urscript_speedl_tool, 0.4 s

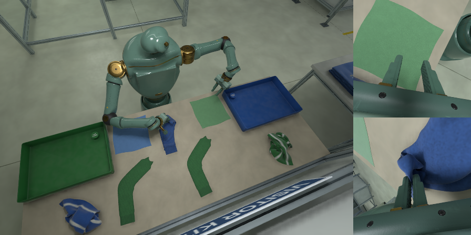R -22 1046 513, 46 75 48, -52 67 -54, 6. L 319 939 696, -36 90 -25, -57 0 82, 36. Base. Camera 1094, 4 89 46, 100 -4 0

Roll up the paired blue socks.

speedl(in_tool([0.000, 0.021, -0.003, 0.12, -0.01, 0.00]), a=5) # right
rq_move(244) # right
speedl(in_tool([0.000, 0.000, 0.000, 0.00, 0.00, 0.00]), a=5) # left
rq_move(172) # left
set_base([0.000, 0.000, 0.000])
